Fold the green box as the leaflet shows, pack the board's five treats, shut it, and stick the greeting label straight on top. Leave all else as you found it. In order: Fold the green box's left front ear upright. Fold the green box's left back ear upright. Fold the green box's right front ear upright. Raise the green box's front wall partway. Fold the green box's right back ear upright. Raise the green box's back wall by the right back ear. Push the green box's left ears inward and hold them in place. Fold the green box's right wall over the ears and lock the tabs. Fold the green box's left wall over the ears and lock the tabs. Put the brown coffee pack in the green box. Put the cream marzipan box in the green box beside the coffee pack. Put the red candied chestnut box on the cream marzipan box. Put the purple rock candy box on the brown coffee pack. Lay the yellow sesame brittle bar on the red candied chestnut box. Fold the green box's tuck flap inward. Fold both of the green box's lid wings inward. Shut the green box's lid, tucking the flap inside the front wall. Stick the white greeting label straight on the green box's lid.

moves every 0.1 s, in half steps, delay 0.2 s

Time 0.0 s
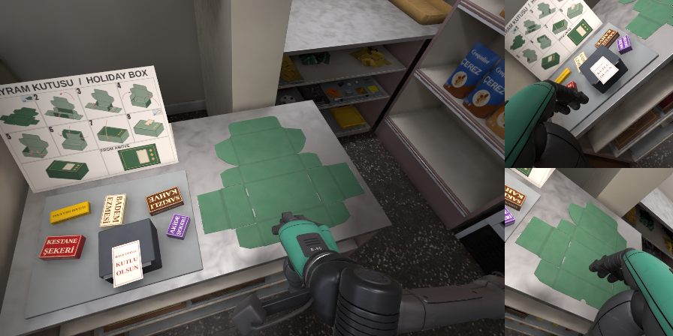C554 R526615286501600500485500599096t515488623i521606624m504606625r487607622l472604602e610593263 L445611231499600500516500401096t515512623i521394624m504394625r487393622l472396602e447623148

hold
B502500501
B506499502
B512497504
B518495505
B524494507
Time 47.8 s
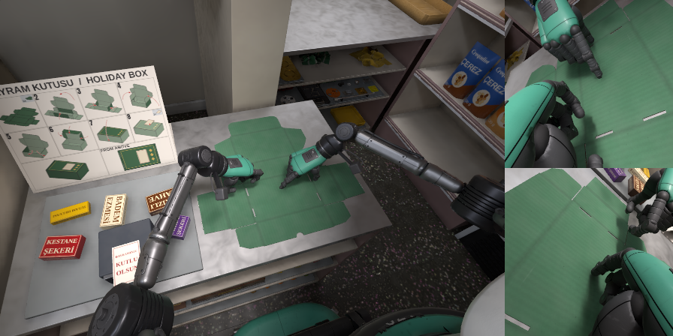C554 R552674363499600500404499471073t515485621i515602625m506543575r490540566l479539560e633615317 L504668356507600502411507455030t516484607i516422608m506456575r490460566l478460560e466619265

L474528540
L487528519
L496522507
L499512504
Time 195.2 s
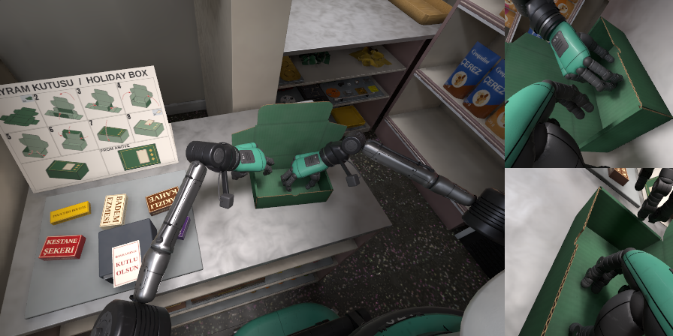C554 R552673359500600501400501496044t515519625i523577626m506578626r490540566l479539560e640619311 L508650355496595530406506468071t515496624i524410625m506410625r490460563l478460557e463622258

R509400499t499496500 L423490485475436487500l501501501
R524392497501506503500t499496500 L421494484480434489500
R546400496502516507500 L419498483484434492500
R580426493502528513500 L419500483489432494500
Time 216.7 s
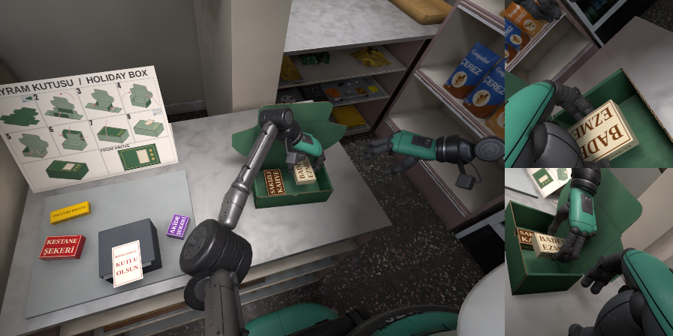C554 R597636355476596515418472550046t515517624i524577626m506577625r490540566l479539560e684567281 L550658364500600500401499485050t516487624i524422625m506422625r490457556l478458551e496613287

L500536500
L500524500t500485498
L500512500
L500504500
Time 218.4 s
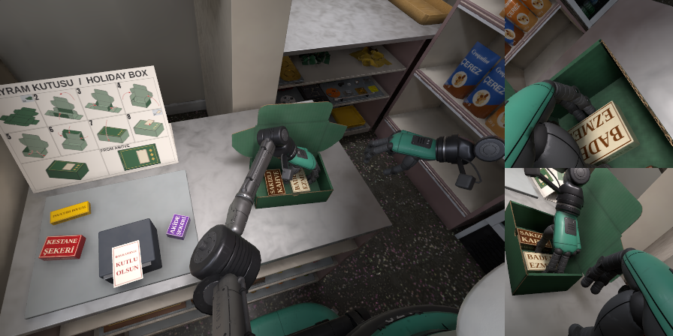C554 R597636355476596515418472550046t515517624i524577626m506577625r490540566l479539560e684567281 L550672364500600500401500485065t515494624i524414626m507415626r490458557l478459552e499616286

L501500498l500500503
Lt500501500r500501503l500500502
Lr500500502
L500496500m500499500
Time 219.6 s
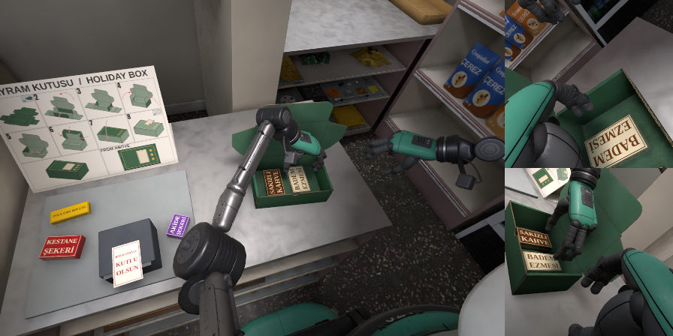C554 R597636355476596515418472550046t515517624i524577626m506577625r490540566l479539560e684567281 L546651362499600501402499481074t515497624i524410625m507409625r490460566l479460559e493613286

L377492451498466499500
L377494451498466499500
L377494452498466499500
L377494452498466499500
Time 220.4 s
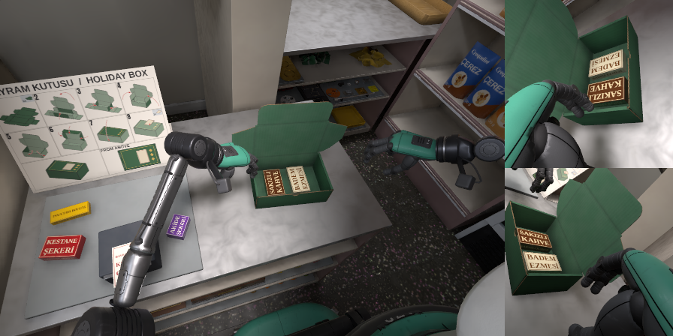C554 R597636355476596515418472550046t515517624i524577626m506577625r490540566l479539560e684567281 L498645344500600501421501439073t515497624i524410625m506409625r490460566l479460559e459619256

L378500455498466499500
L378500455500466500500
L378502455500466500500
L376502454497466501500
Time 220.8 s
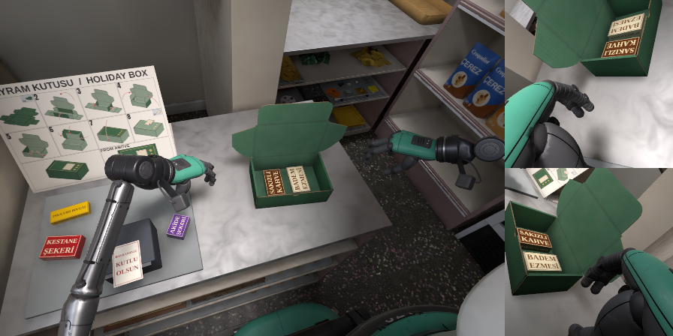C554 R597636355476596515418472550046t515517624i524577626m506577625r490540566l479539560e684567281 L473644334501600500438500421073t515497624i524410625m506409625r490460566l479460559e449615238

L376502454497466501500
L378500455500464500500
L377502457500464500500e484456446
L377502457497466501500
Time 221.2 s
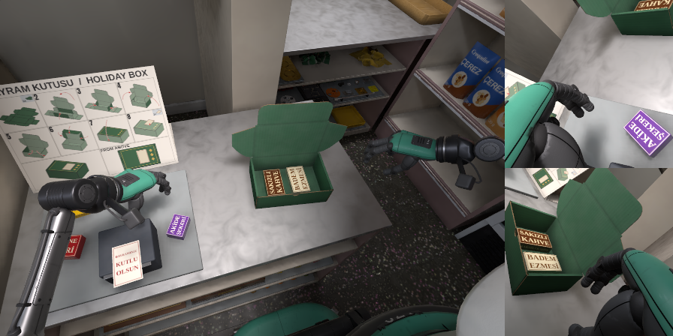C554 R597636355476596515418472550046t515517624i524577626m506577625r490540566l479539560e684567281 L448644325500600500459500409073t515497624i524410625m506409625r490460566l479460559e444608223

L378502455497466501500
L382506456499466502500
L395518461500470500500
L411532468500474500500
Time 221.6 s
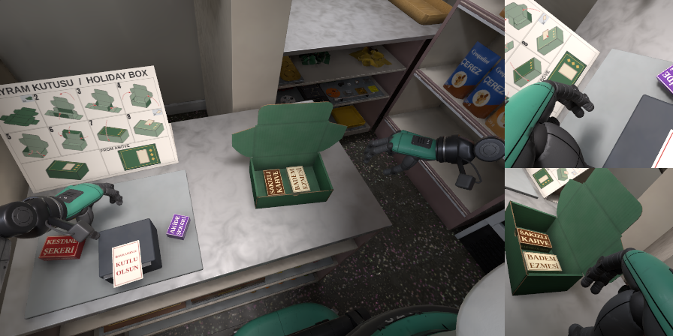C554 R597636355476596515418472550046t515517624i524577626m506577625r490540566l479539560e684567281 L423645316500600500483500401073t515498624i524410625m506409625r490460566l479460559e441600214

L432544475499480502500
L448550480499484502500
L456554485499486502500
L462552487499488502500
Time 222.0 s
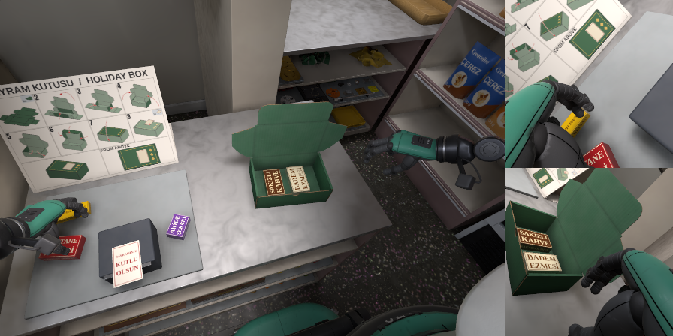C554 R597636355476596515418472550046t515517624i524577626m506577625r490540566l479539560e684567281 L406652309500600500500500400073t515498624i524410625m506409625r490460566l479460559e442601211

L475534492
L491512497500498500500
L500500500
hold
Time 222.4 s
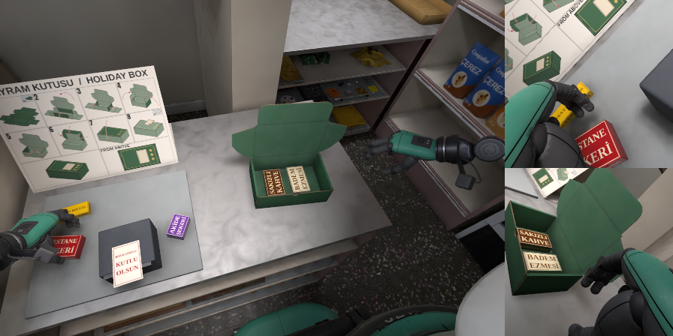C554 R597636355476596515418472550046t515517624i524577626m506577625r490540566l479539560e684567281 L399660307500600500506500400073t515497624i524410625m506409625r490460566l479460559e443605212

hold
hold
L496516499
L494532498
L496538499
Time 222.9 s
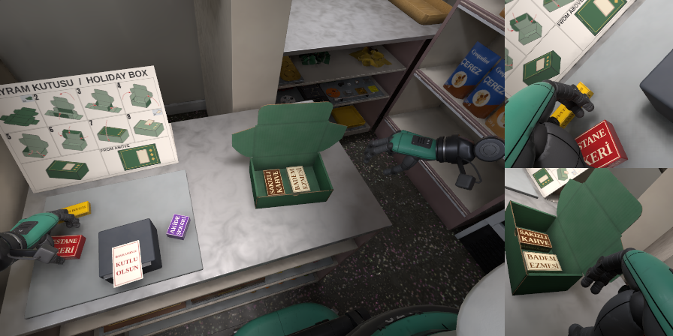C554 R597636355476596515418472550046t515517624i524577626m506577625r490540566l479539560e684567281 L399660307500600500507500400073t515498624i524410625m506409625r490460566l479460559e443605213

L498530499
L500522500
L500514500
L500506500
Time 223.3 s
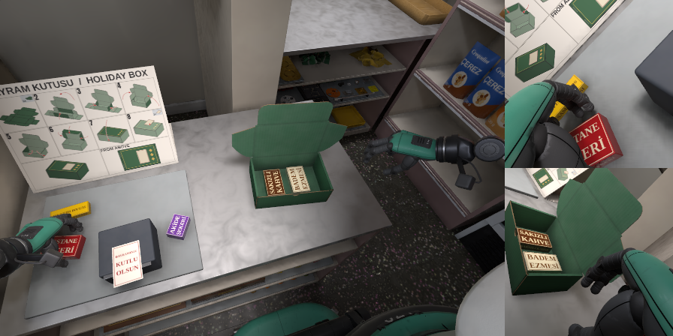C554 R597636355476596515418472550046t515517624i524577626m506577625r490540566l479539560e684567281 L399667307500600500507500400073t515497624i524410625m506409625r490460566l479460559e444608214

hold
hold
Lt500494500i500505500m500506501
Lt500489500i500511500m500512501
Lt500488500i500512500m500512500
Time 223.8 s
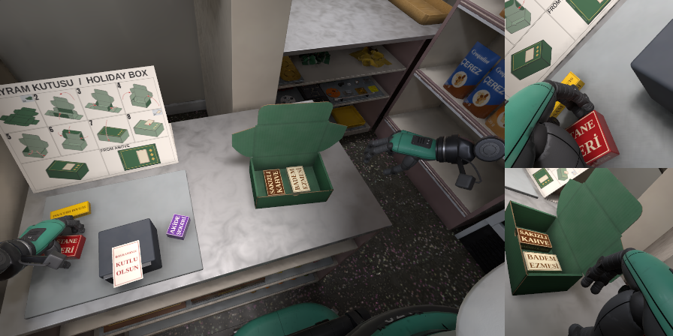C554 R597636355476596515418472550046t515517624i524577626m506577625r490540566l479539560e684567281 L399669307500600500507500400073t515497624i524410625m506409625r490460566l479460559e445609215

Lt500489500i500511500m500510500
Lt500497500i500505500
Li499501500m500502500
Lt501491499i499503499m500503498r500500498l500500498
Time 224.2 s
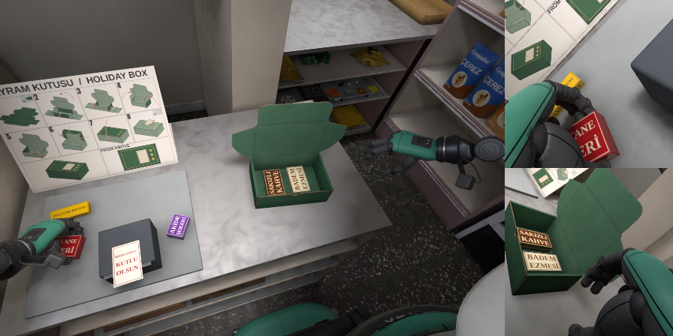C554 R597636355476596515418472550046t515517624i524577626m506577625r490540566l479539560e684567281 L399669307500600500507500400052t515488625i524421626m507421626r490460566l479460559e445609215

Lt501485498i499505499m500506498r500500497
Li499506499l501500497
L500500500t500485498i499508499m499509498r500500497
Lr500500497l501499498
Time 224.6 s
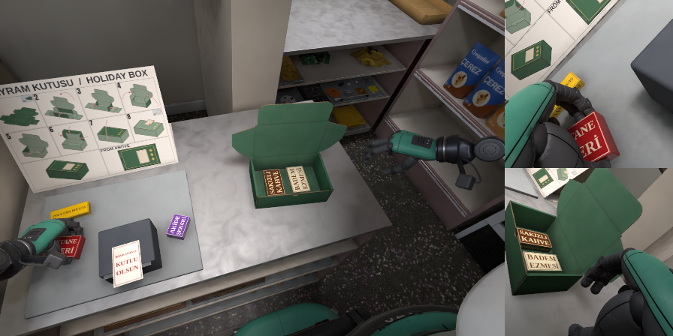C554 R597636355476596515418472550046t515517624i524577626m506577625r490540566l479539560e684567281 L399669307500600500507500400051t515487624i524421625m507421625r490460565l479460558e445609215

Lr500500497l500500498
Lr500500497l500500498
L500488500
L500468500r500499497l500499498
L500440500
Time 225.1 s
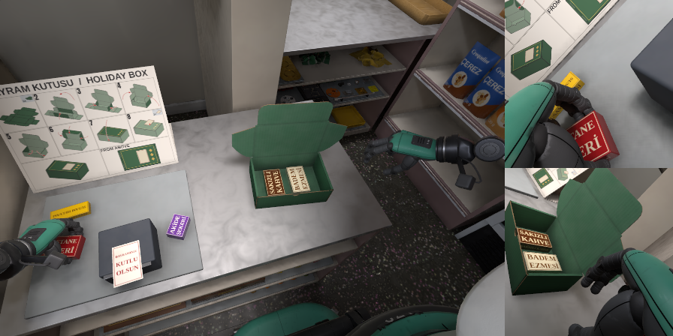C554 R597636355476596515418472550046t515517624i524577626m506577625r490540566l479539560e684567281 L399669307500600500507500400050t515487624i523421625m506421625r490460560l479460554e445609215

L501414498e482454484
L516404503500506500500r499499498l500499498
L542408514500514500500
L575434527500526500500
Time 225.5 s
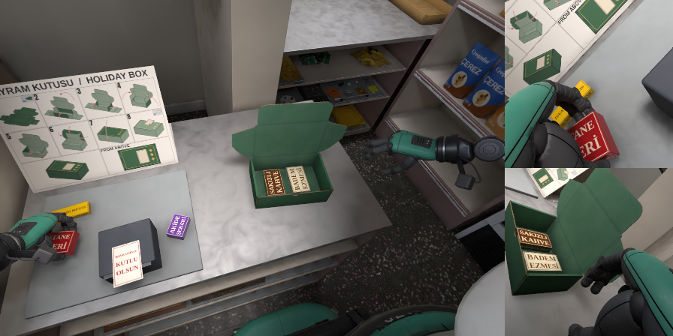C554 R597636355476596515418472550046t515517624i524577626m506577625r490540566l479539560e684567281 L398658307500600500507500400050t515487624i523422625m506422625r490459558l479459552e443604212

L602466536500536500500i500508499r500498499
L619492542498542499500
L625502544499544497500
L624500546501544498500
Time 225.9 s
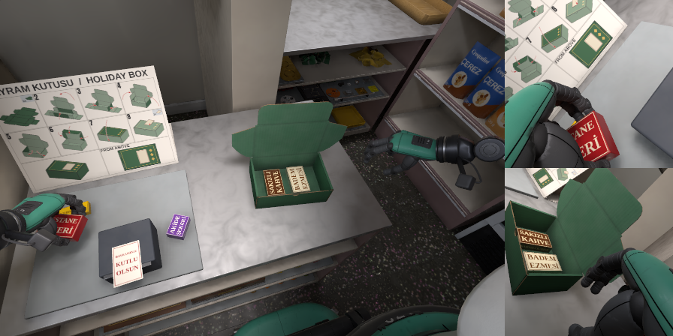C554 R597636355476596515418472550046t515517624i524577626m506577625r490540566l479539560e684567281 L412644312499600500490500400050t515487624i523422625m506422625r490458556l478458551e441598211

L624500546503544499500
L624500546502544501500
L625502544500544500500
L625500544501544498500
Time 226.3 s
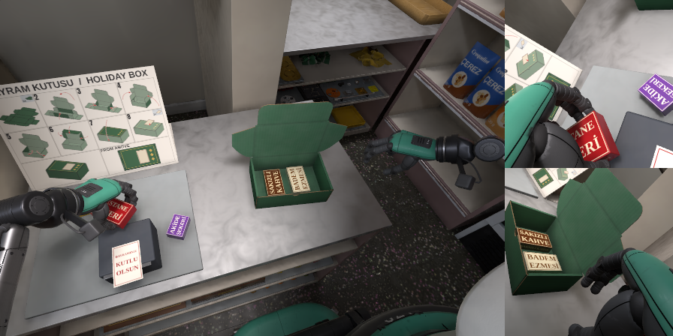C554 R597636355476596515418472550046t515517624i524577626m506577625r490540566l479539560e684567281 L437645321500600500461500408050t515487624i524422625m506422625r490457556l478458551e442604219

L624500546501544498500
L622500545500542500500
L621500542502542501500
L618500539503538499500
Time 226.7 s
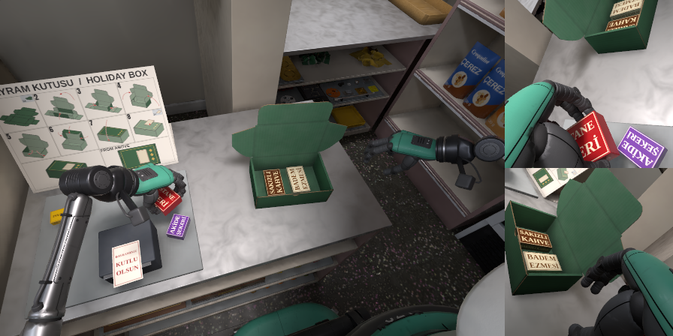C554 R597636355476596515418472550046t515517624i524577626m506577625r490540566l479539560e684567281 L462645330500600499434499425050t515487624i524422625m506422625r490457556l478458551e446612232

L614502538501534498500
L608502536500530500500
L603502532500526500500
L600502529503520499500
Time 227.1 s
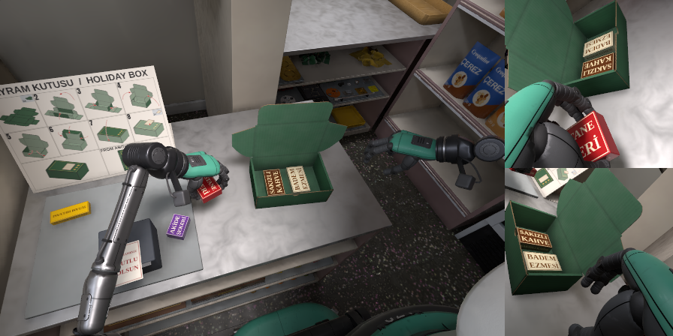C554 R597636355476596515418472550046t515517624i524577626m506577625r490540566l479539560e684567281 L487646339500600500416500446050t515487624i524422625m506422625r490457556l478458551e454617249

L594504527503518499500
L594504527500516500500
L592504527500516500500
L594504527500516500500
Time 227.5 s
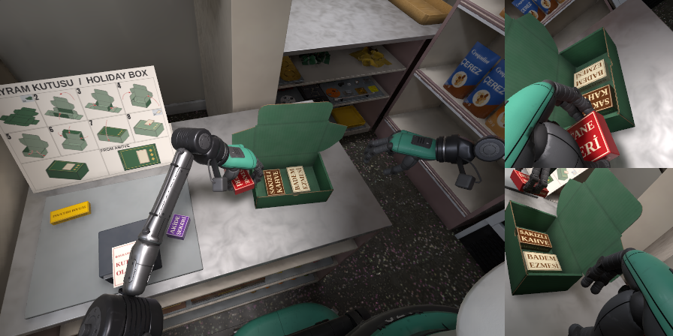C554 R597636355476596515418472550046t515517624i524577626m506577625r490540566l479539560e684567281 L507647345500600500408500460050t515487624i524422625m506422625r490457556l478458551e463619261

L594504527503516499500
L594502527503516499500
L592502527502516501500
L593504525500516500500
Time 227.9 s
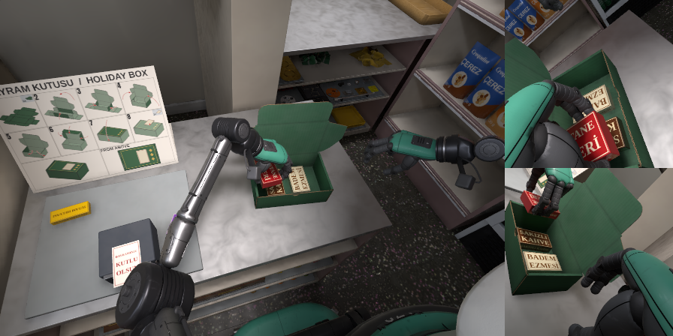C554 R597636355476596515418472550046t515517624i524577626m506577625r490540566l479539560e684567281 L529648352500600499404500472050t515487624i524422625m506422625r490457556l478458551e477619275

L595504525500516500500
L575502521503512499500
L539500511
hold
